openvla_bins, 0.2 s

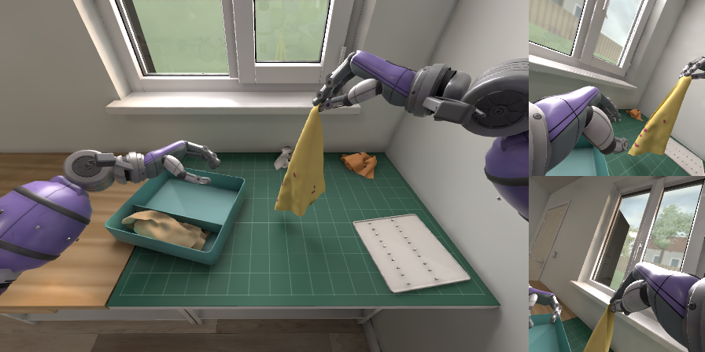R 105 -134 367, -61 25 75, -33 -94 5, 0, tips 13 42 125, 19 51 126, 4 47 125, -13 47 122. L -129 -13 479, 86 44 25, -25 80 -54, 39, tips 15 -20 124, 21 -73 125, 4 -75 125, -12 -75 121. Base. Head 4 42. Camera 520, 0 -74 -67

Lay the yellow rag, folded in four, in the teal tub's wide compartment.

126 128 126 128 118 119 0 128 128 128 128 128 128 128 128 128 128 128 128 131 128 130 124 127 124 103 128 132 129 128 125 128 128 128 128 128 128 128 128 128 128 128 128
